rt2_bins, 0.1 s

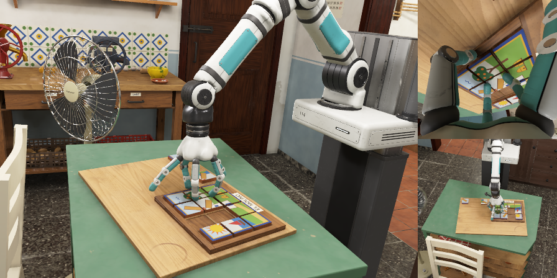R 620 96 45, -2 11 -99, -11 99 11, 68, tips 0 -43 147, 112 -36 129, 25 33 147, -24 33 146, -112 -36 129. Base. Camera 1036 915 500, -45 -83 -32, -89 45 8

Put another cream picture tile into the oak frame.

0 128 128 131 128 128 128 146 128 128 128 128 128 128 128 128 128 128 128 128 128 128 128 128 128 128
